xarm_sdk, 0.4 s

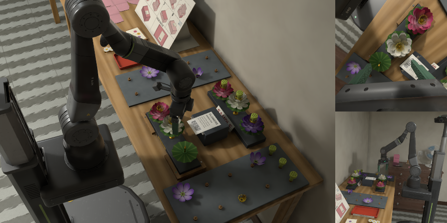R 412 -53 982, 0 -1 -100, 60 80 0, 104. Base. Camera 65 -868 2060, 23 61 -76, 94 -34 0
arm.set_servo_cartesian([412.1, -53.0, 981.7, -179.9, 0.4, 143.4])
arm.set_gripper_position(804)
base.move(0.0, 0.0, 0.0)

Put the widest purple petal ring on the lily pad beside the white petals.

arm.set_servo_cartesian([417.3, 44.9, 991.2, -180.2, 0.0, 147.1])
base.move(0.1, 0.2, 0.0)
